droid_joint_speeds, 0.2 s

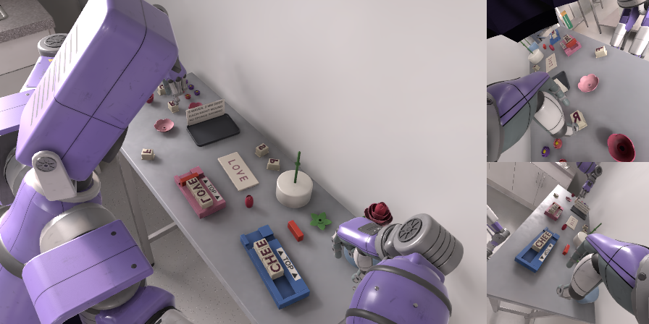R joints 116 74 -74 95 122 -83 -59, 459 -306 1012, -1 0 -100, 16 99 0, 24, tips 15 20 124, 15 75 125, 6 43 74, -10 40 66. L joints 116 65 -88 57 126 -95 -100, 492 428 931, -1 0 -100, 6 100 0, 24, tips 15 -20 124, 15 -74 125, 6 -43 74, -10 -40 66. Torso joints 385. Base. Camera 48 -531 1718, 42 56 -72, 81 -59 1

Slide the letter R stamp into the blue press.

[0.00, 0.00, 0.00, 0.00, 0.00, 0.00, 0.00, 0.75, 0.000, 0.000, 0.000, 0.000, 0.000, 0.000, 0.000, 0.000, 0.000, 0.000, 0.000, 0.000, -0.04, -0.02, 0.01, -0.06, 0.03, 0.01, 0.01, 0.75, 0.000, 0.000, 0.000, 0.000, 0.000, 0.000, 0.000, 0.000, 0.000, 0.000, 0.000, 0.000, 0.000, 0.000, 0.000, 0.00]
